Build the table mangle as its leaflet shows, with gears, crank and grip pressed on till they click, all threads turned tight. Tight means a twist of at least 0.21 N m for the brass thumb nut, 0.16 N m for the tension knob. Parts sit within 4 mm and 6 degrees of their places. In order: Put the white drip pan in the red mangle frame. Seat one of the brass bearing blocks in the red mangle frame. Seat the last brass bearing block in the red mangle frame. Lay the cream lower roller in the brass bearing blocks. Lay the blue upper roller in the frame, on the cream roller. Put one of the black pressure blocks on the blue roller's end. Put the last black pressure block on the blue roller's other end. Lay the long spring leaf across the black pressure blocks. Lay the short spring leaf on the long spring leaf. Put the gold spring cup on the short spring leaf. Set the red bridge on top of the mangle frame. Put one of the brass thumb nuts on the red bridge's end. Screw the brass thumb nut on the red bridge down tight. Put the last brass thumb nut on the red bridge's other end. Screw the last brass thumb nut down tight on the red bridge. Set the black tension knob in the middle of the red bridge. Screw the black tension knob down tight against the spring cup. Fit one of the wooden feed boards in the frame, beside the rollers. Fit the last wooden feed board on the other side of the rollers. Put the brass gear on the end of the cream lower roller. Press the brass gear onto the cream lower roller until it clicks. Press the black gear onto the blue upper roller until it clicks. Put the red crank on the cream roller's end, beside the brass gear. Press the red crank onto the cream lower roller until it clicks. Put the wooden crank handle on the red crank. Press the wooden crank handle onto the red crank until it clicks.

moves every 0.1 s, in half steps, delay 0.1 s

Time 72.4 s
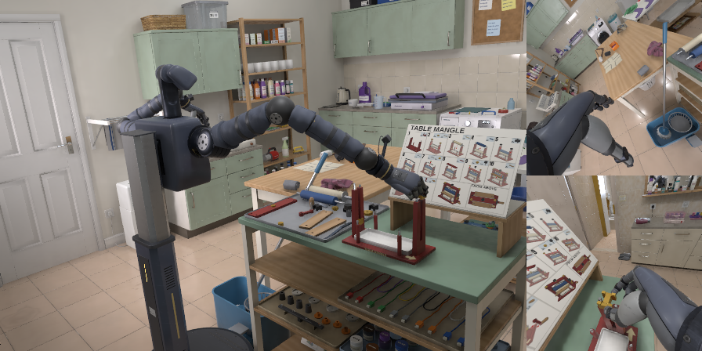C515 R619615589549574545567500426013t515527624i515566625m506545563r490543556l478542551e511539594 L411577802500600500428500430096t515512623i521394624m504394625r487393622l472396602e322566787

hold
R498502499
R494506499502500496500e478524460
R495508502502500494500e475534452
R498510504e488526473
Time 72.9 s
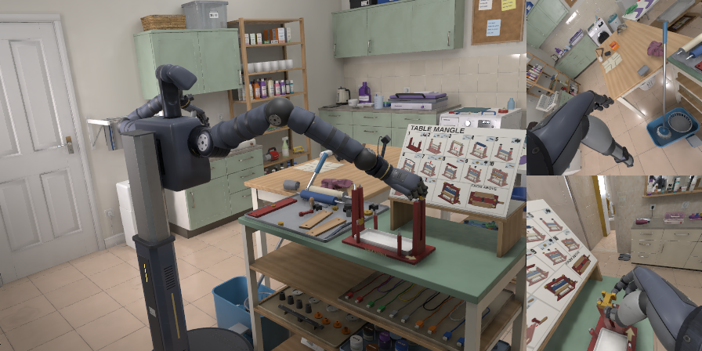C515 R619616589550574545567500426013t515527624i515566625m506545563r490543556l478542551e509541590 L412577802500600500428500430096t515512623i521394624m504394625r487393622l472396602e322566787

R500508500e498514490
R502510501e499512493
R499510502e501512494
R499508502
R498508499
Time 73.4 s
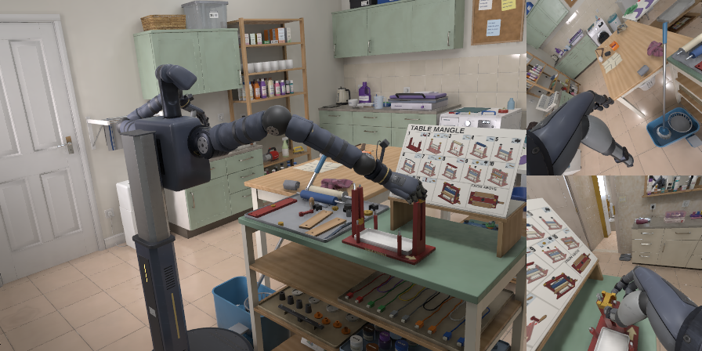C515 R619619590551573546567499426013t515527624i515566625m506545563r490543556l478542551e508546586 L411577802500600500428500430096t515512623i521394624m504394625r487393622l472396602e322566787

R498508499
R500506500
R500504500
Rt501521493
hold
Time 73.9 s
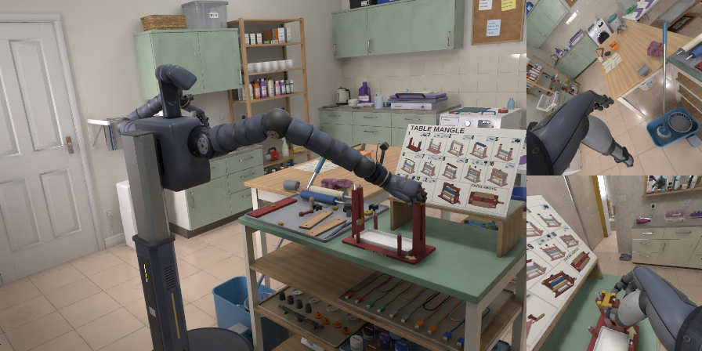C515 R619621590551573546567499426013t515527624i515566625m506545563r490543556l478542551e508548585 L411577802500600500428500430096t515512623i521394624m504394625r487393622l472396602e322566787

hold
hold
hold
R496496498
hold
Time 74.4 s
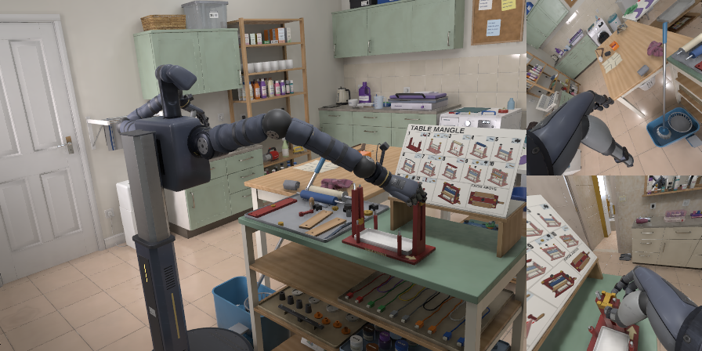C515 R619621590551573546567499426013t515527624i515566625m506545563r490543556l478542551e508548585 L411577802500600500428500430096t515512623i521394624m504394625r487393622l472396602e322566787

hold
R499500497
R499514497
R499532497501500498500
R501542498
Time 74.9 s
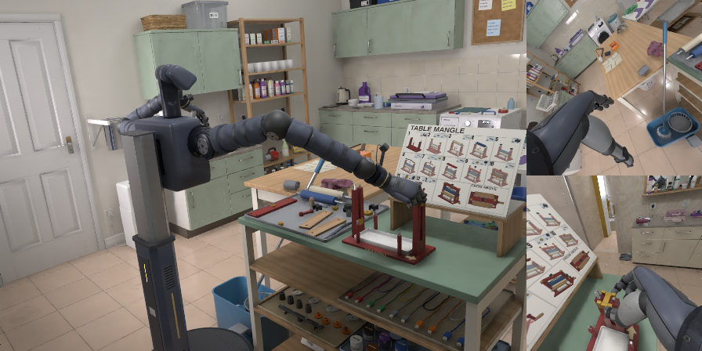C515 R618622590551572546567499426013t515527624i515566625m506545563r490543556l478542551e507549585 L411577802500600500428500430096t515512623i521394624m504394625r487393622l472396602e322566787

R501546498
R501548498
R500552500
R498552499
R498552499
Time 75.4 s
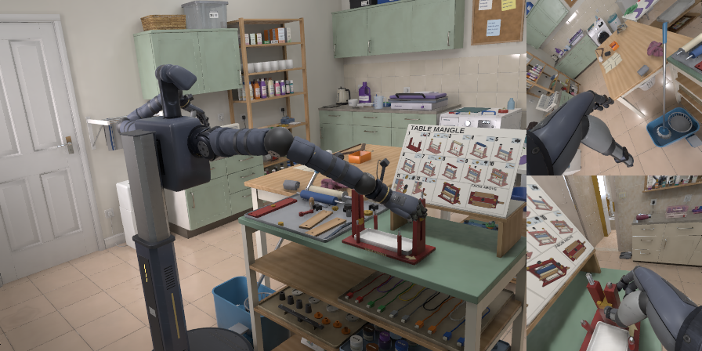C515 R619636589552572546567499426013t515527624i515566625m506545563r490543556l478542551e508562582 L411577802500600500428500430096t515512623i521394624m504394625r487393622l472396602e322566787

R500554500
R500552500
R500544500
R500536500
R497528501
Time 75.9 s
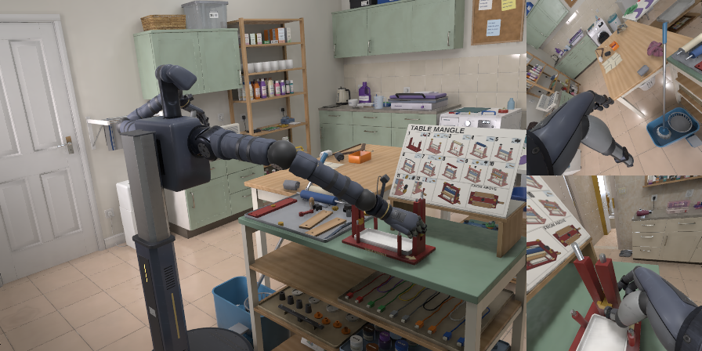C515 R619649589552572546567499426013t515527624i515566625m506545563r490543556l478542551e510573584 L411577801500600500428500430096t515512623i521394624m504394625r487393622l472396602e322566787

R498520499
R498512499
hold
hold
Rt502516496i503483495
Rt501505499i501494499
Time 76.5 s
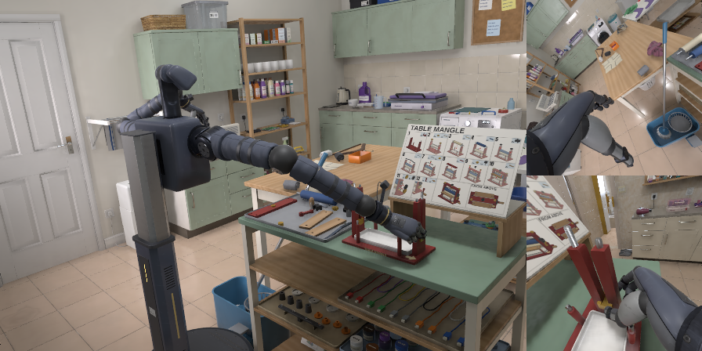C515 R619653589552572546567499426013t515527624i515566625m506545563r490543556l478542551e510577585 L411577802500600500428500430096t515512623i521394624m504394625r487393622l472396602e322566787

Rt500499500i500501500
Rt500498500i500502500
R500498500t500497500i500503500
Rt500496500i500504500
Rt500494500i500505500m500499505r500500503l500498504
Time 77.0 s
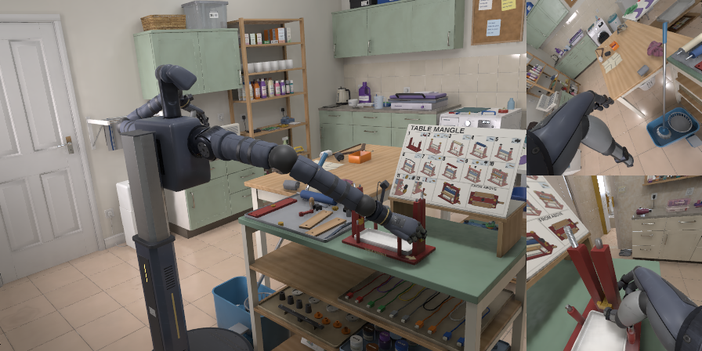C515 R619653589552572546567499426017t515524624i515569626m506545563r490543556l478542551e510577585 L411577802500600500428500430096t515512623i521394624m504394625r487393622l472396602e322566787

Rt500496500m500498507r500499504l500499503
Rm500498507r500498507l501498506
Rm500500506r500499504l501500503
Rm500501504r500501503l500500503
Rm500501503r500500502l500500502
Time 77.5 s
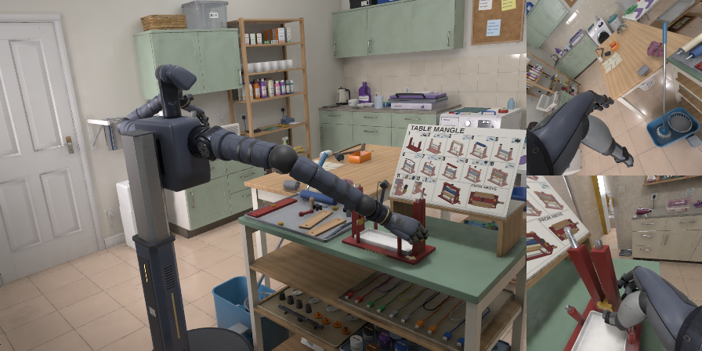C515 R619653589552572546567499426024t515520624i515574626m506543571r490541562l478540556e510577585 L411577802500600500428500430096t515512623i521394624m504394625r487393622l472396602e322566787

Rr500500502
hold
Rr500500501l501500501
Rr500499501
hold
R500500500r500499501
hold
Rl500499501
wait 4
Re494506498
hold
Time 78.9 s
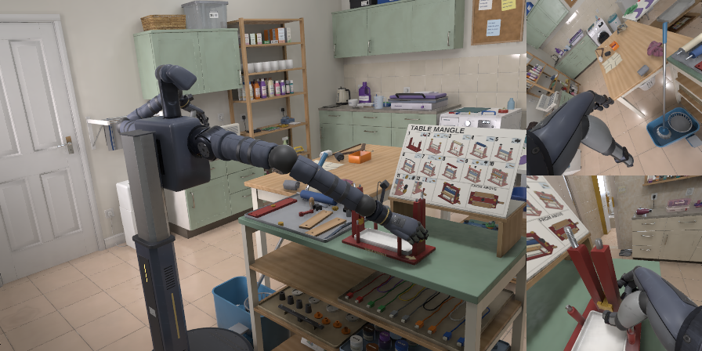C515 R619653589552572546567499426024t515519624i515574626m506544574r490540566l479539560e510577585 L411577802500600500428500430096t515512623i521394624m504394625r487393622l472396602e322566787

Re494514493
R501500503
hold
Re493512495
hold
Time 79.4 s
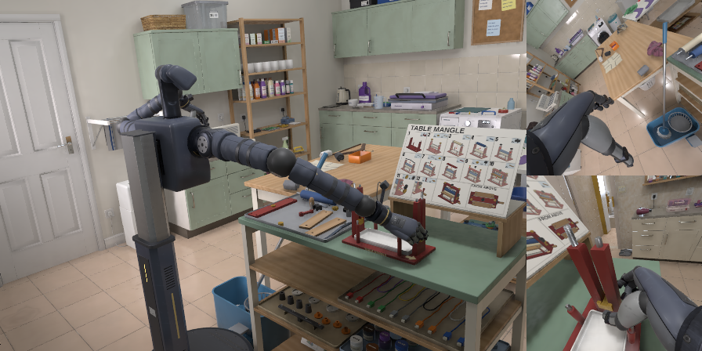C515 R619653590552572546567499426024t515519624i515574626m506544574r490540566l479539560e509579584 L411577801500600500428500430096t515512623i521394624m504394625r487393622l472396602e322566787

Re490516493
Re490520493
Re488522493
R501500498e487524494
Re489528495
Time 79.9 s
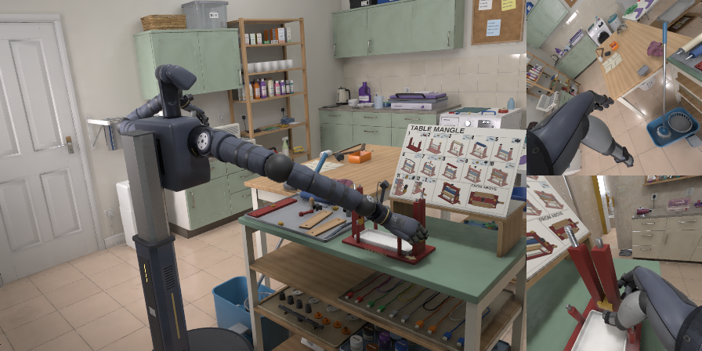C515 R619653590552572546567499426024t515519624i515574626m506544574r490540566l479539560e506583582 L411577802500600500428500430096t515512623i521394624m504394625r487393622l472396602e322566787

Re485530496
Re484536497
Re483540499
Re481546503
Re482550506
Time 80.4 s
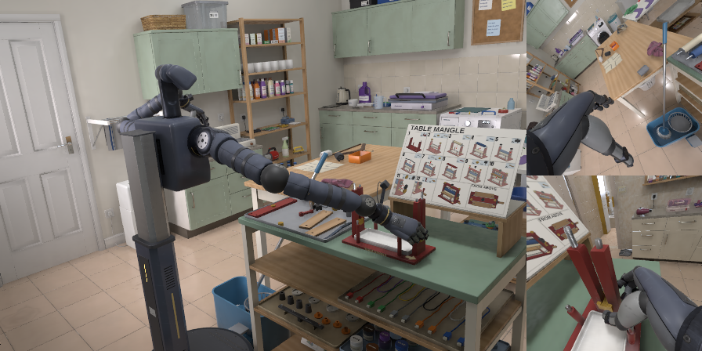C515 R619653589552572546567499426024t515519624i515574626m506544574r490540566l479539560e502592581 L411577802500600500428500430096t515512623i521394624m504394625r487393622l472396602e322566787

R495492496e485534500
R488480488e480506487
R479468482
R475464478502500501500
R473462477
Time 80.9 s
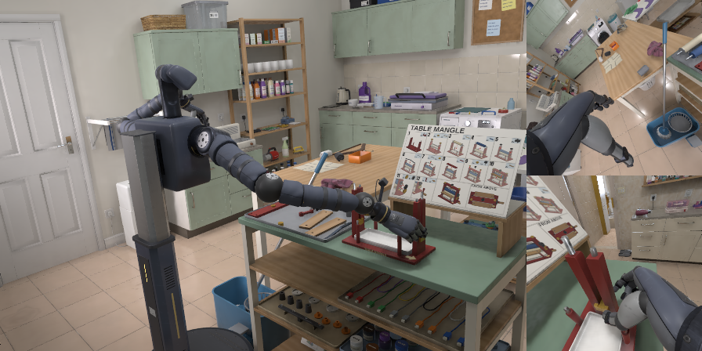C515 R617649587552572546567499426024t515519624i515574626m506544574r490540566l479539560e497597578 L411577802500600500428500430096t515512623i521394624m504394625r487393622l472396602e322566787

R476464481
R482476486
R492488492
hold
hold
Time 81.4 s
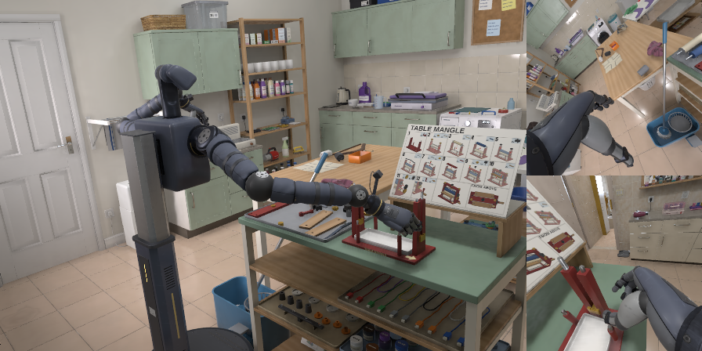C515 R611642583551572547567500426024t515519624i515574626m506544574r490540566l479539560e491594573 L411577802500600500428500430096t515512623i521394624m504394625r487393622l472396602e322566787

hold
hold
R481482524
R462464547
R450448561
R442442569
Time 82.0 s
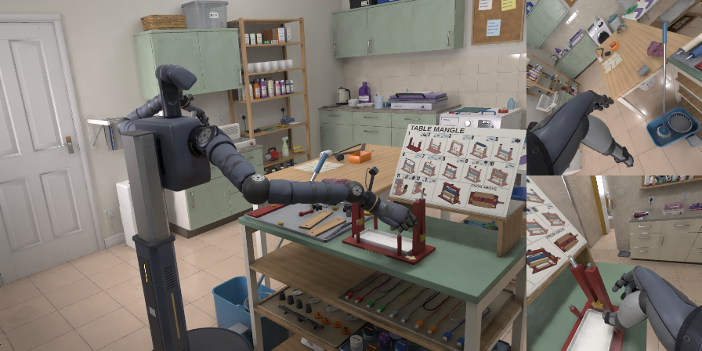C515 R607638587551572547567500426024t515519624i515574626m506544574r490540566l479539560e486596571 L411577801500600500428500430096t515512623i521394624m504394625r487393622l472396602e322566787

R441440572
R442440573500500500500
R442440573
R441442572
R441442572
